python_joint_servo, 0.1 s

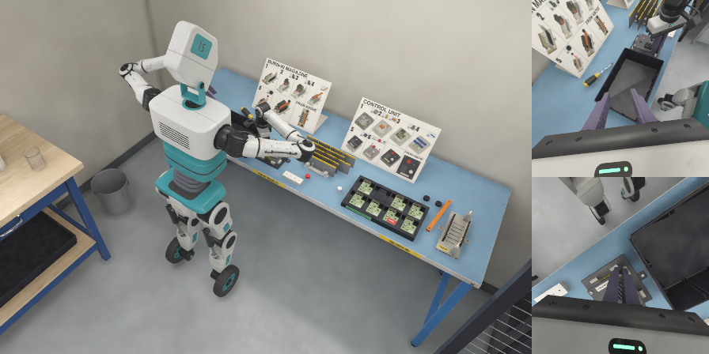R joints 67 45 -75 124 -104 98 -63, 355 -161 59, 0 0 -100, 65 76 -1, 7. L joints 67 70 -41 139 -82 79 13, 365 159 251, 33 -47 -82, -82 -57 0, 48. Torso joints 404. Base. Camera -896 -994 1505, 57 36 -74, 57 -82 4
right.servo_j([1.173, 0.779, -1.312, 2.168, -1.816, 1.709, -1.101])
right.gripper.move(0.007)
left.servo_j([1.177, 1.223, -0.718, 2.422, -1.424, 1.384, 0.228])
left.gripper.move(0.048)
torso.move(0.404)
base.move(0.000, 0.000, 0.000)

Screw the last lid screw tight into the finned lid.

right.servo_j([1.145, 0.766, -1.285, 2.161, -1.841, 1.725, -0.628])
right.gripper.move(0.000)
left.servo_j([1.176, 1.223, -0.720, 2.422, -1.427, 1.384, 0.227])
